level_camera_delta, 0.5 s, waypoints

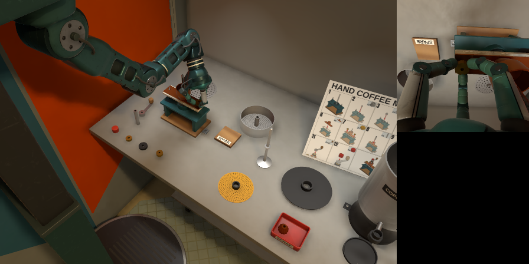R -17 872 920, 1 100 0, -43 0 90, 21, tips 0 -20 151, 15 9 152, -16 9 152. Base. Camera 1774, -2 75 66, 100 2 0

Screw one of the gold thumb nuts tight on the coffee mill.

R500499499500501500523t500488501i512507500m489506499 B500500500
